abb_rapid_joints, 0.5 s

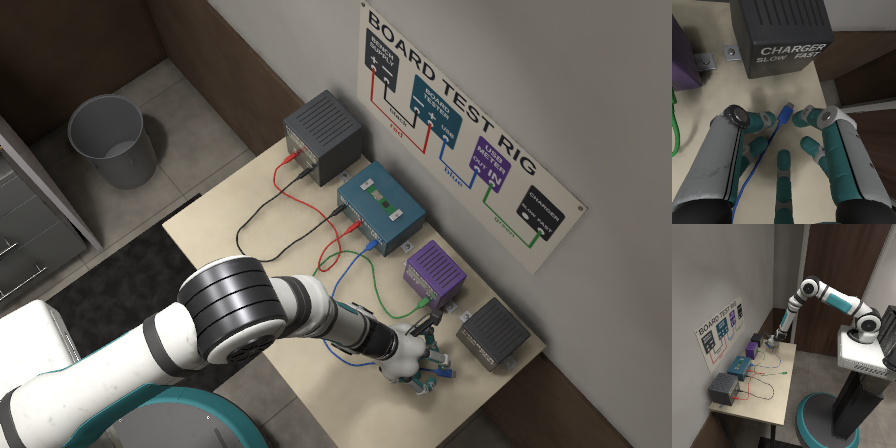R joints 5 64 99 57 -24 83, 663 -139 52, 45 -38 -81, -80 -57 -19, 43, tips 0 -29 147, 28 -9 147, 17 24 147, -18 24 147, -28 -9 147. Torso joints 842. Base. Camera 385 -274 1369, 20 33 -92, 85 -53 -1
MoveAbsJ [4.7,64.0,98.8,57.2,-24.1,83.0], vmax, fine, tool0;
g_MoveTo 43.2;
Set_thumb [0.0,-29.4,147.0];
Set_index [28.3,-9.1,146.5];
Set_middle [17.5,24.0,146.8];
Set_ring [-17.6,23.9,146.9];
Set_little [-28.3,-9.3,146.6];
Set_torso [842.0];
Set_base [0.0,0.0,0.0];

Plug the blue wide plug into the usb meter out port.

MoveAbsJ [5.4,65.6,95.3,61.6,-23.3,78.4], vmax, fine, tool0;
g_MoveTo 43.4;
Set_thumb [0.0,-28.9,147.0];
Set_index [28.4,-9.0,146.5];
Set_middle [17.1,23.5,146.8];
Set_ring [-17.6,24.1,146.9];
Set_little [-27.9,-9.2,146.5];
Set_base [0.2,0.0,0.0];
